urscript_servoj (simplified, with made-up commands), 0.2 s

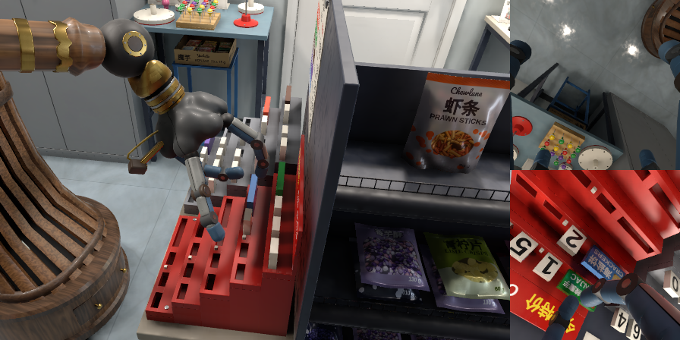R joints 46 88 -103 98 58 -52 -36, 863 -206 206, 57 13 -81, -19 98 2, 195, tips 0 -142 158, -11 0 160, 0 140 160, -46 0 179. L joints -9 100 79 117 -104 -95 -20, 426 613 404, 0 0 -100, 0 -100 0, 195, tips 0 110 179, 110 0 179, 0 -110 179, -110 0 179. Torso joints 380. Camera 1040 -727 665, -21 75 -62, 96 29 4
right: servoj([0.8054, 1.5359, -1.7996, 1.7067, 1.0103, -0.9025, -0.6214])
right: rq_move(0)
right: set_thumb([0.000, -0.142, 0.158])
right: set_index([-0.011, 0.000, 0.160])
right: set_middle([0.000, 0.140, 0.160])
right: set_ring([-0.046, 0.000, 0.179])
left: servoj([-0.1568, 1.7521, 1.3857, 2.0429, -1.8141, -1.6504, -0.3416])
left: rq_move(0)
left: set_thumb([0.000, 0.110, 0.179])
left: set_index([0.110, 0.000, 0.179])
left: set_middle([0.000, -0.110, 0.179])
left: set_ring([-0.110, 0.000, 0.179])
set_torso([0.380])

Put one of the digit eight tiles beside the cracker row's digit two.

right: servoj([0.7381, 1.5191, -1.7980, 1.7386, 0.9242, -0.9600, -0.5126])
right: set_middle([0.000, 0.140, 0.161])
right: set_ring([-0.045, 0.000, 0.179])
left: servoj([-0.1565, 1.7504, 1.3882, 2.0441, -1.8116, -1.6493, -0.3426])
set_torso([0.381])
